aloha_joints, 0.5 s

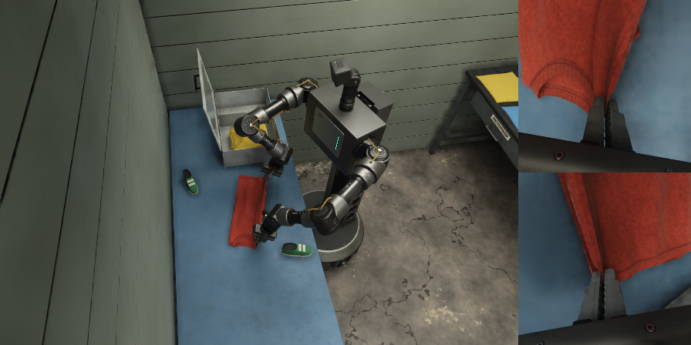R joints 91 -3 -133 128 -74 -29 170, 368 -157 31, 26 -20 -94, 75 -57 33, 3. L joints 89 22 -122 88 -41 -9 27, 601 146 31, 26 -20 -94, -74 58 -33, 4. Torso joints 726. Base. Camera 1061 915 1772, -31 -52 -80, -86 51 0
[1.545, 0.380, -2.124, 1.532, -0.711, -0.164, 0.472, 0.04, 1.580, -0.058, -2.329, 2.227, -1.291, -0.514, 2.960, 0.03, 0.726, 0.000, 0.000, 0.000]

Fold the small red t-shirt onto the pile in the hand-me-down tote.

[1.545, 0.387, -2.122, 1.535, -0.712, -0.156, 0.471, 0.18, 1.578, -0.058, -2.322, 2.232, -1.286, -0.513, 2.962, 0.19, 0.726, 0.000, 0.000, 0.000]
